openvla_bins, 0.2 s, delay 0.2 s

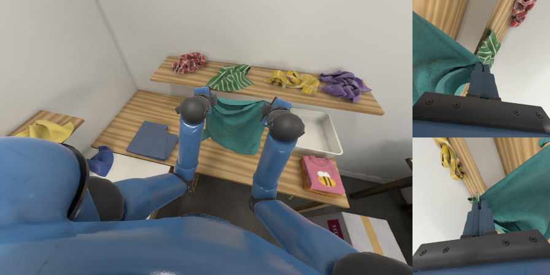R 252 -122 554, 22 -43 88, -36 80 48, 4. L 12 -173 589, 22 -43 87, -14 -90 -41, 2. Base. Camera 1611, 0 -57 -82

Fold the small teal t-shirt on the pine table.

128 128 128 128 128 128 12 128 128 128 128 128 128 9 118 128 128
